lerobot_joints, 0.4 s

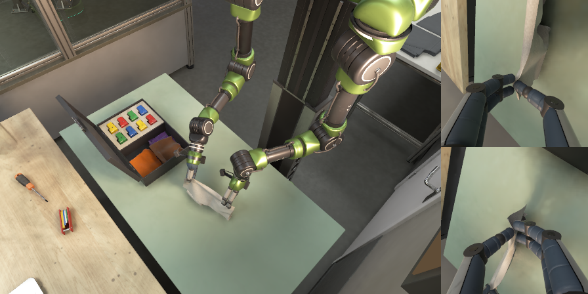R joints -18 -13 102 26 -32 142, 485 -65 976, 34 11 -93, -73 -60 -33, 0, tips 0 -9 144, 12 6 146, -12 7 146. L joints -21 -11 106 3 -99 34, 442 125 976, 56 13 -82, -80 -19 -58, 0, tips 0 7 144, 12 -7 145, -12 -7 145. Torso joints 841. Base. Camera 801 423 2084, -39 -39 -83, -74 68 3
{"right_j1.pos": -17.8, "right_j2.pos": -13.5, "right_j3.pos": 101.8, "right_j4.pos": 25.6, "right_j5.pos": -31.8, "right_j6.pos": 142.1, "right_grip.pos": 0, "right_thumb_x.pos": 0.0, "right_thumb_y.pos": -8.7, "right_thumb_z.pos": 143.7, "right_index_x.pos": 11.5, "right_index_y.pos": 6.3, "right_index_z.pos": 145.7, "right_middle_x.pos": -11.5, "right_middle_y.pos": 7.3, "right_middle_z.pos": 145.7, "left_j1.pos": -20.9, "left_j2.pos": -10.8, "left_j3.pos": 105.8, "left_j4.pos": 2.9, "left_j5.pos": -98.9, "left_j6.pos": 34.4, "left_grip.pos": 0, "left_thumb_x.pos": 0.0, "left_thumb_y.pos": 7.2, "left_thumb_z.pos": 143.7, "left_index_x.pos": 11.5, "left_index_y.pos": -7.4, "left_index_z.pos": 145.0, "left_middle_x.pos": -11.5, "left_middle_y.pos": -7.0, "left_middle_z.pos": 145.4, "t1.pos": 840.7, "forward.pos": 0.0, "left.pos": 0.0, "turn_left.pos": 0.0}

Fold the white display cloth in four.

{"right_j1.pos": -18.9, "right_j2.pos": -17.5, "right_j3.pos": 100.4, "right_j4.pos": 35.0, "right_j5.pos": -25.9, "right_j6.pos": 132.9, "right_grip.pos": 0, "right_thumb_x.pos": 0.0, "right_thumb_y.pos": -7.9, "right_thumb_z.pos": 143.5, "right_index_x.pos": 11.5, "right_index_y.pos": 5.7, "right_index_z.pos": 144.6, "right_middle_x.pos": -11.5, "right_middle_y.pos": 5.8, "right_middle_z.pos": 145.6, "left_j1.pos": -23.5, "left_j2.pos": -16.5, "left_j3.pos": 106.1, "left_j4.pos": 0.6, "left_j5.pos": -90.7, "left_j6.pos": 35.7, "left_grip.pos": 0, "left_thumb_x.pos": 0.0, "left_thumb_y.pos": 6.9, "left_thumb_z.pos": 143.6, "left_index_x.pos": 11.5, "left_index_y.pos": -6.6, "left_index_z.pos": 144.7, "left_middle_x.pos": -11.5, "left_middle_y.pos": -5.8, "left_middle_z.pos": 144.5, "t1.pos": 840.7, "forward.pos": 0.0, "left.pos": 0.0, "turn_left.pos": 0.0}
